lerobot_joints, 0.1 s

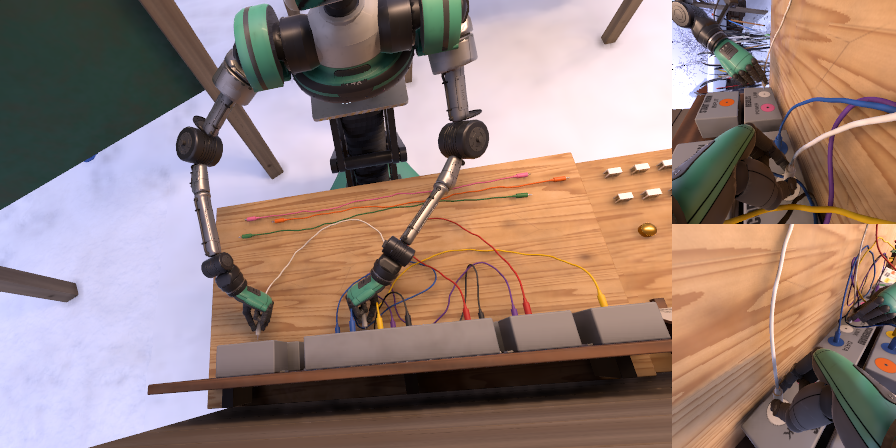R joints 44 53 -47 73 85 -39 -119, 635 -364 51, 79 -24 -57, -1 92 -40, 1, tips 17 36 124, 17 59 126, 7 45 63, -10 43 56, -22 42 50. L joints 49 10 -56 65 52 -28 -72, 644 -66 50, 75 -5 -66, 1 100 -6, 3, tips 15 -34 124, 16 -58 125, 7 -45 63, -10 -43 56, -22 -42 51. Torso joints 290. Base. Camera 750 26 1021, -37 -14 -92, 8 98 -18
{"right_j1.pos": 44.0, "right_j2.pos": 53.1, "right_j3.pos": -46.7, "right_j4.pos": 73.1, "right_j5.pos": 85.4, "right_j6.pos": -39.2, "right_j7.pos": -118.9, "right_grip.pos": 1, "right_thumb_x.pos": 17.1, "right_thumb_y.pos": 36.1, "right_thumb_z.pos": 124.0, "right_index_x.pos": 17.2, "right_index_y.pos": 59.2, "right_index_z.pos": 125.6, "right_middle_x.pos": 6.6, "right_middle_y.pos": 44.7, "right_middle_z.pos": 62.9, "right_ring_x.pos": -10.0, "right_ring_y.pos": 43.2, "right_ring_z.pos": 55.6, "right_little_x.pos": -22.0, "right_little_y.pos": 42.0, "right_little_z.pos": 50.4, "left_j1.pos": 49.4, "left_j2.pos": 10.4, "left_j3.pos": -55.7, "left_j4.pos": 65.0, "left_j5.pos": 51.7, "left_j6.pos": -28.1, "left_j7.pos": -71.8, "left_grip.pos": 3, "left_thumb_x.pos": 14.8, "left_thumb_y.pos": -34.1, "left_thumb_z.pos": 124.1, "left_index_x.pos": 15.8, "left_index_y.pos": -58.4, "left_index_z.pos": 125.4, "left_middle_x.pos": 6.7, "left_middle_y.pos": -45.0, "left_middle_z.pos": 62.9, "left_ring_x.pos": -10.3, "left_ring_y.pos": -42.9, "left_ring_z.pos": 56.4, "left_little_x.pos": -22.1, "left_little_y.pos": -42.0, "left_little_z.pos": 51.1, "t1.pos": 290.3, "forward.pos": 0.0, "left.pos": 0.0, "turn_left.pos": 0.0}

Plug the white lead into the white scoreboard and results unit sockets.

{"right_j1.pos": 44.6, "right_j2.pos": 52.6, "right_j3.pos": -46.7, "right_j4.pos": 72.1, "right_j5.pos": 85.8, "right_j6.pos": -40.2, "right_j7.pos": -119.9, "right_grip.pos": 0, "right_thumb_x.pos": 19.1, "right_thumb_y.pos": 51.9, "right_thumb_z.pos": 118.1, "right_index_x.pos": 19.0, "right_index_y.pos": 42.2, "right_index_z.pos": 119.3, "right_middle_x.pos": 6.6, "right_middle_y.pos": 44.7, "right_middle_z.pos": 62.8, "right_ring_x.pos": -10.3, "right_ring_y.pos": 42.6, "right_ring_z.pos": 55.8, "right_little_x.pos": -21.6, "right_little_y.pos": 42.0, "right_little_z.pos": 50.3, "left_j1.pos": 49.5, "left_j2.pos": 10.3, "left_j3.pos": -55.8, "left_j4.pos": 64.6, "left_j5.pos": 52.1, "left_j6.pos": -28.1, "left_j7.pos": -72.1, "left_grip.pos": 0, "left_thumb_x.pos": 15.8, "left_thumb_y.pos": -41.7, "left_thumb_z.pos": 121.9, "left_index_x.pos": 16.9, "left_index_y.pos": -50.9, "left_index_z.pos": 123.1, "left_middle_x.pos": 6.7, "left_middle_y.pos": -45.0, "left_middle_z.pos": 63.8, "left_ring_x.pos": -10.4, "left_ring_y.pos": -42.9, "left_ring_z.pos": 56.8, "left_little_x.pos": -21.7, "left_little_y.pos": -42.0, "left_little_z.pos": 51.1, "t1.pos": 290.3, "forward.pos": 0.2, "left.pos": 0.0, "turn_left.pos": 0.0}
